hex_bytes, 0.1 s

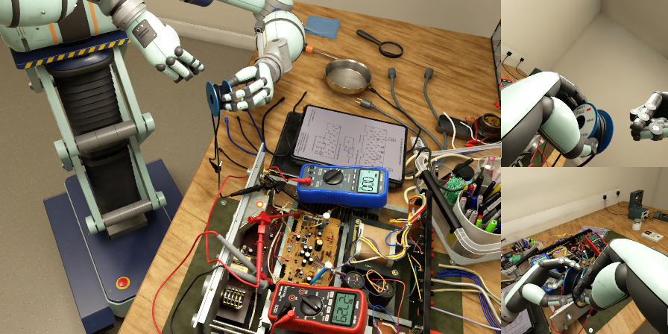R -76 517 691, 58 78 25, 39 1 -92, 0, tips 9 46 122, 21 46 124, 6 44 72, -10 40 64. L -26 561 666, -85 8 -52, -47 31 82, 37, tips 15 -20 123, 24 -73 125, 5 -71 125, -10 -43 56. Camera 879, 4 75 66, 100 -5 0

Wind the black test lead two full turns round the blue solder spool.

800800800800800800FFF800800800800800800800800800800800800800800800800800800C62800800800800800800800800800800800800
